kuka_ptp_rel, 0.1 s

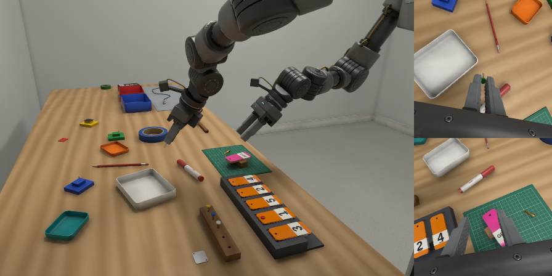R joints 23 5 -64 90 5 -61 -147, 508 78 119, 59 34 -73, 51 -86 0, 46. L joints 71 22 -104 67 -42 -31 -47, 685 215 125, 50 4 -87, 9 -100 0, 8. Torso joints 923. Base. Camera 283 923 458, 35 -86 -38, -92 -38 2

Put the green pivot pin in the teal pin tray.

R: PTP_REL {A1 0.01, A2 -0.06, A3 0.09, A4 -0.13, A5 -0.12, A6 0.06, A7 0.02}
L: PTP_REL {A1 -0.03, A2 -0.07, A3 -0.01, A4 -0.22, A5 0.06, A6 0.14, A7 -0.10}
L: GRIP(0.0)
SET_base({forward 18.3, left -0.4, turn_left -2.95})
